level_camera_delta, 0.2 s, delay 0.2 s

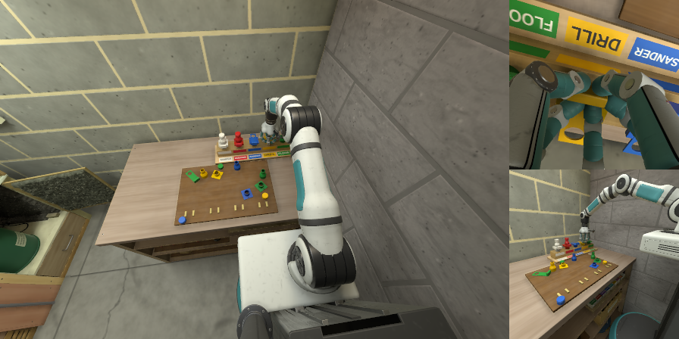R 90 752 755, 1 100 2, -87 0 50, 16, tips 0 -19 145, 11 -5 146, 10 14 144, -7 8 146, -17 -4 145. Base. Head -7 54. Camera 876, 0 81 58, 100 0 0

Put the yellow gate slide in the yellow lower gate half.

R500500500500500500502t500499500i501500500m501501500r500501500l499500500 B500500500
